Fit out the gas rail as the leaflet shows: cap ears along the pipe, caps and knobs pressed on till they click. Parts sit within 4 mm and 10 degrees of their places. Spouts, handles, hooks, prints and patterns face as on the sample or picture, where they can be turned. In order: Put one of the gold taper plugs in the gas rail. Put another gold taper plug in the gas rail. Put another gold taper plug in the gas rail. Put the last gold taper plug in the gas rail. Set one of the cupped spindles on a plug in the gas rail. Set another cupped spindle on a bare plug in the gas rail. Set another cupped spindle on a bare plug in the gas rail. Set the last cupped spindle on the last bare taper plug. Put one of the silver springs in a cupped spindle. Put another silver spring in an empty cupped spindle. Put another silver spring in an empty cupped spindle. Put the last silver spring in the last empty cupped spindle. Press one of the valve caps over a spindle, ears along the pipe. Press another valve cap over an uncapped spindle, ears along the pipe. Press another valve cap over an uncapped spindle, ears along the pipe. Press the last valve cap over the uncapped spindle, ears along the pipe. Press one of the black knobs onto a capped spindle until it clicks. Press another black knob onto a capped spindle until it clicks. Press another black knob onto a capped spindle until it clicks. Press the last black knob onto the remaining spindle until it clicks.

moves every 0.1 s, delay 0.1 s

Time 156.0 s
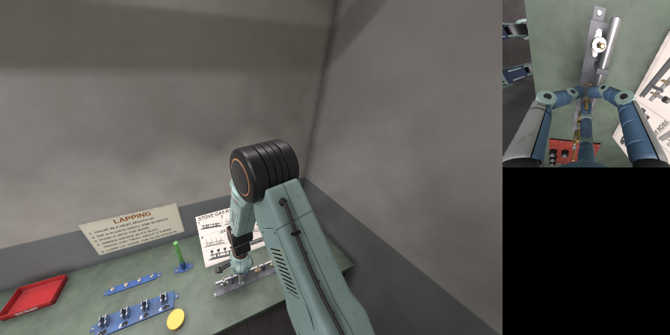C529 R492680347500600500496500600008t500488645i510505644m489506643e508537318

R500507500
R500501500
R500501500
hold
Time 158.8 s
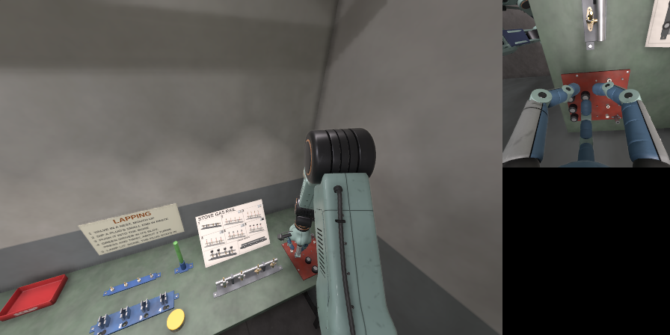C529 R558668369499600499525501597023t500480647i517510646m483509647e546533323

R549505516501506499500
R548507516500507499500
R548509515500507499500
R547513515500506499500
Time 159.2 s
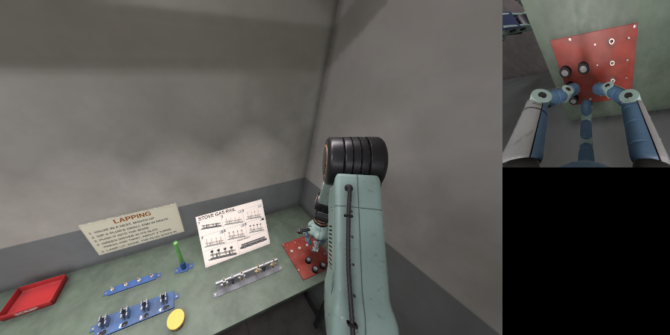C529 R582671377500600500536501593023t500480647i517510646m483509647e558540328

R543517514500506500500
R533522511501505500500
R522524507501504499500
R511520503500503499500
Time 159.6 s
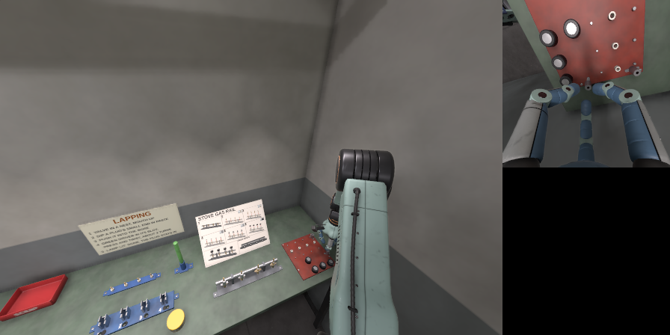C529 R596679381499600500542501591023t500480647i517510646m483509647e568550334

R504514501
hold
R499502500
R499500500
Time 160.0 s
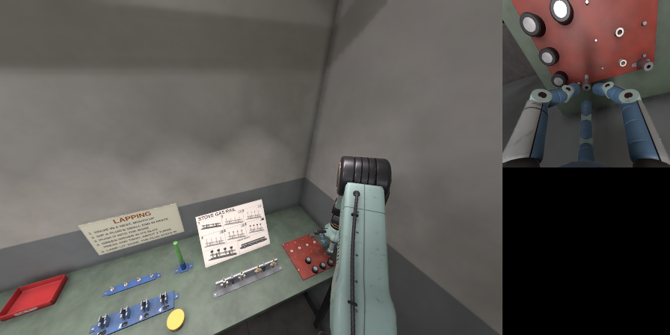C529 R598684382500600499544501590023t500480647i517510646m483509647e569553336

hold
R500501500
R500507500
R500513500
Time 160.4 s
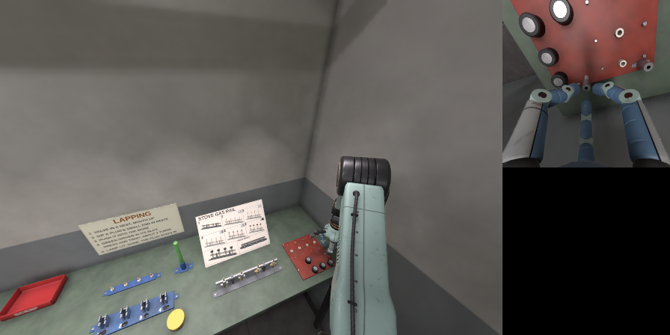C529 R598686382500600500544500590023t500480647i517510646m483509647e570554337

R500515500
R500512500
R500506500
R500502500
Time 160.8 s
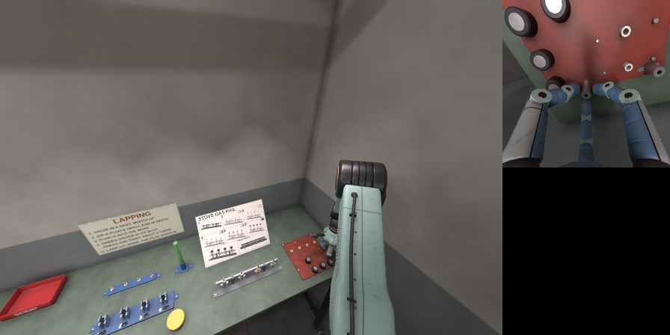C529 R598690382500600499544501590023t500480647i517510646m483509647e570557338

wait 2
Rt500506500i496498500m504498500
R499500500
Rt500506500i496498500m504498500
Rt500506500i496498500m504497500
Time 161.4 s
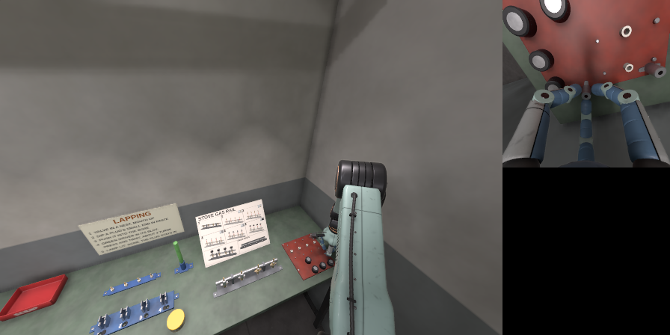C529 R597690382500600499544500590016t500485647i514508647m486508647e570557338

Rt500506500i496498500m504497500
Rt500502499i498499499m502499499
Rt500505497i493496496m507496496
Rt500508494i488493492m512493492
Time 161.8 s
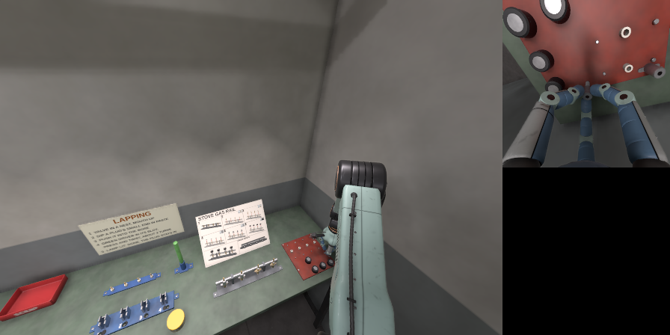C529 R597690382500600500544500590012t500488648i513508647m487508647e570557338

Rt500511494i486492492m515492491
hold
R500498500
R500491500501500500500
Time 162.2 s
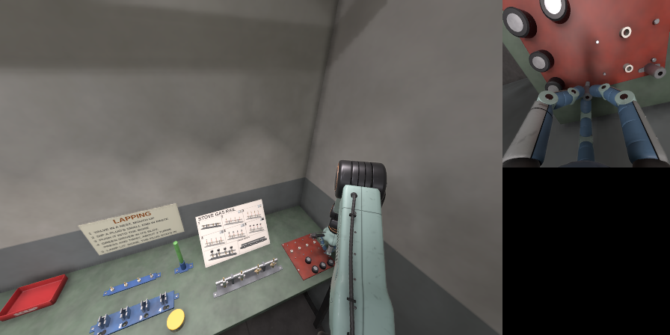C529 R597690382500600499544501590010t500489646i512507646m488506646e570557338

R499481499m514494492
R492469497500498500500
R483460495500496500500
R471462491500495500500
